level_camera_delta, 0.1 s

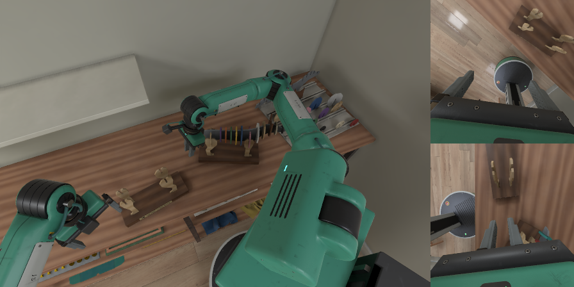R -130 739 457, -20 97 -15, -56 1 83, 22. L -336 614 147, 1 100 0, 62 -1 78, 110. Base. Camera 994, -3 83 55, 100 4 0

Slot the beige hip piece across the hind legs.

R545501531501499497500 L500500500500500500500 B500500500
